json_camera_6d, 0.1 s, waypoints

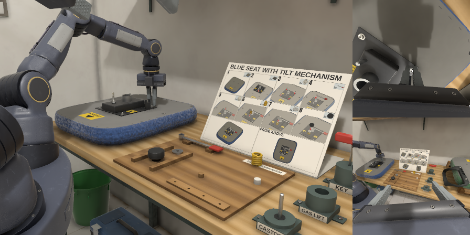R -61 -127 355, 43 17 89, 89 8 -45, 110. L -100 -61 1315, 0 96 28, 98 5 -20, 8. Base. Camera 391, 0 -96 -28
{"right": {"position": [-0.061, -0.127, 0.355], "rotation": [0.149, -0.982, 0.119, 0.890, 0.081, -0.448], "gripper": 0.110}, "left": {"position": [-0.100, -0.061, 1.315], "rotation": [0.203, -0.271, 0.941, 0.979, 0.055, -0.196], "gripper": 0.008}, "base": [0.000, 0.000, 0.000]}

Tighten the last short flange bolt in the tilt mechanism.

{"right": {"position": [-0.061, -0.127, 0.354], "rotation": [0.148, -0.982, 0.118, 0.890, 0.080, -0.448], "gripper": 0.110}, "left": {"position": [-0.100, -0.061, 1.315], "rotation": [0.439, -0.248, 0.863, 0.898, 0.121, -0.423], "gripper": 0.000}, "base": [0.000, 0.000, -0.001]}
